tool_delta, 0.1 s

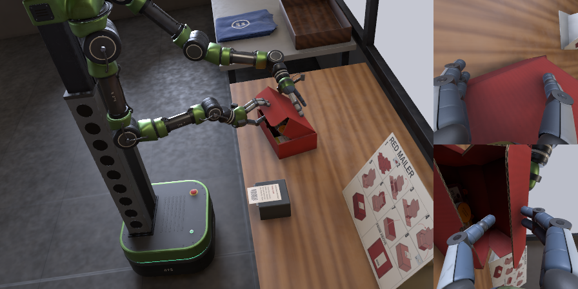R 44 1082 1366, 96 6 26, 6 -100 2, 43, tips 0 -27 146, 12 33 146, -12 34 146. L 193 1130 1410, 43 79 -43, -14 -41 -90, 126, tips 0 75 145, 12 -74 146, -12 -71 148. Base. Camera 1235, -10 67 74, 99 15 0

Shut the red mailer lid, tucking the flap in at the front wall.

R501490504517500500512t500496500i500506500m500509500 L498499501500501500500t500500500i500500500m500499499 B500500500
